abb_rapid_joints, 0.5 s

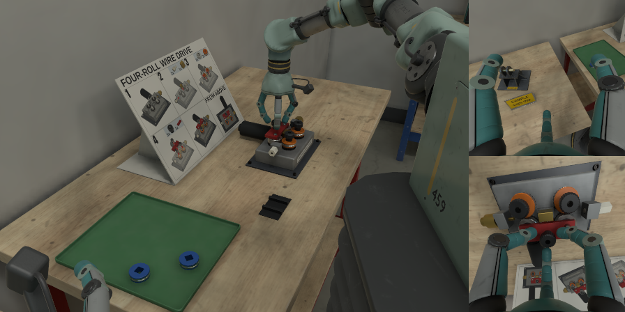R joints 23 99 -56 71 131 -74 -38, 248 -730 98, -1 1 -100, 87 49 -1, 38, tips 0 -27 146, 23 13 146, -23 13 146. L joints 57 58 -49 137 -148 69 -48, 503 145 304, 69 -54 -47, -42 -84 35, 142, tips 0 82 147, 71 -41 147, -71 -41 147. Torso joints 458. Base. Camera 319 345 624, 4 -86 -51, -100 -5 0
T_ROB_R: MoveAbsJ [22.7,98.5,-56.0,71.2,130.6,-73.9,-38.2], vmax, fine, tool0;
T_ROB_R: g_MoveTo 37.7;
T_ROB_R: Set_thumb [0.0,-27.0,146.4];
T_ROB_R: Set_index [23.1,13.3,146.1];
T_ROB_R: Set_middle [-23.4,13.3,146.5];
T_ROB_L: MoveAbsJ [56.6,58.1,-49.1,137.1,-147.8,68.5,-47.5], vmax, fine, tool0;
T_ROB_L: g_MoveTo 142.1;
T_ROB_L: Set_thumb [0.0,82.0,146.6];
T_ROB_L: Set_index [71.1,-41.0,146.5];
T_ROB_L: Set_middle [-71.1,-41.0,146.5];
Set_torso [458.4];
Set_base [0.0,0.0,0.0];

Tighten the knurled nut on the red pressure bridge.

T_ROB_R: MoveAbsJ [22.0,98.6,-55.6,71.1,131.1,-73.8,-32.6], vmax, fine, tool0;
T_ROB_R: g_MoveTo 28.0;
T_ROB_R: Set_thumb [0.0,-20.4,146.4];
T_ROB_R: Set_index [20.1,11.8,146.1];
T_ROB_R: Set_middle [-18.1,10.6,146.5];
Set_base [-0.1,-0.1,0.0];
